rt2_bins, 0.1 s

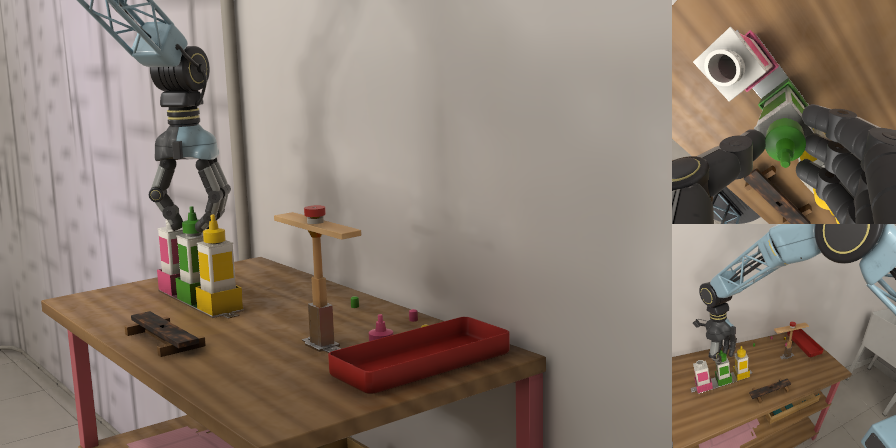R 688 511 163, 0 0 -100, 84 -54 0, 36, tips 0 -30 176, 30 25 178, 0 30 179, -30 24 178. Camera 165 -1229 516, 42 88 -21, 90 -44 -5

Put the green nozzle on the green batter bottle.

0 128 128 128 128 129 92 220 128 128 128 128 128 128 128 128 128 128 128 128
